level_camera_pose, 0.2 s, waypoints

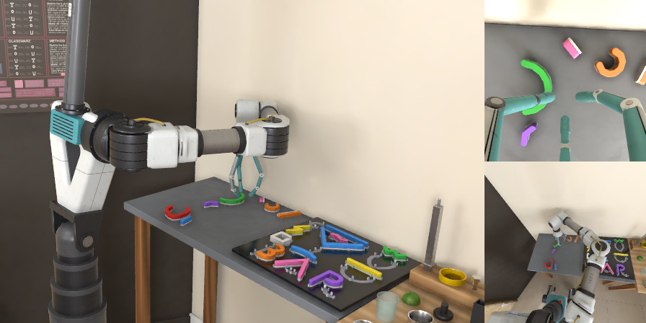R 40 780 1943, 1 100 0, 29 -1 -96, 37, tips 0 -25 200, 21 12 199, -21 12 199. Base. Camera 833, 2 32 95, 100 -5 0
R510695736501600500529499404037t500500500i500500500m500500500 B500500500

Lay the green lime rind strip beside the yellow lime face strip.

R503699741500600500538500408037
